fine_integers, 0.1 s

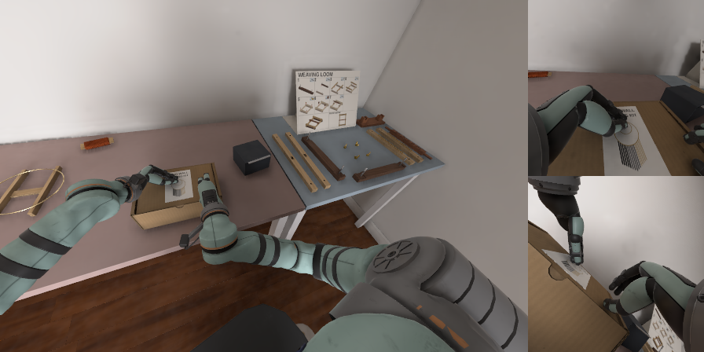R 519 -121 101, 70 -18 -69, 67 -17 72, 17, tips 13 26 104, 18 55 105, 4 56 105. L 602 -52 97, -6 -79 -61, -100 7 0, 0, tips 13 -31 104, 18 -39 104, 4 -33 100. Base. Camera 172 -47 532, 52 -44 -73, -55 -83 11
51873,-12097,10142,19134,14951,6384,1651,1273,2623,10381,1801,5516,10520,372,5553,10513,60166,-5159,9717,16053,-17228,7858,0,1302,-3121,10406,1814,-3918,10446,419,-3278,9961,0,0,0

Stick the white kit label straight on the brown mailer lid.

51910,-12033,9611,19155,15028,6330,4030,1189,295,10569,1799,5506,10517,376,5593,10566,61981,-6309,9178,16122,-17244,7883,0,1263,-3622,10266,1873,-4016,10477,304,-4102,10470,5,1,-3
